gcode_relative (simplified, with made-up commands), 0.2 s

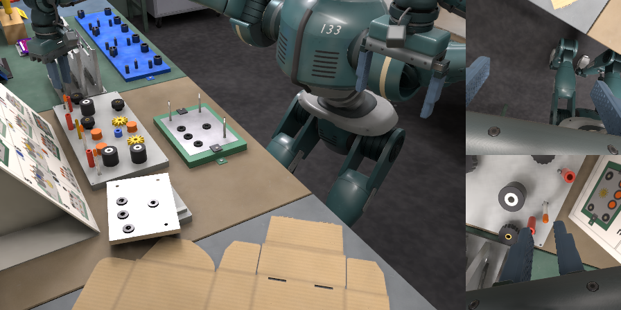R 553 -420 126, 0 0 -100, 94 34 0, 23. L 308 319 284, 0 0 -100, 0 -100 0, 110. Base. Camera 970 606 657, -57 -57 -60, -71 70 0

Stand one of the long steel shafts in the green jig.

T1 G91 G1 X0.7 Y0.3 Z-6.5
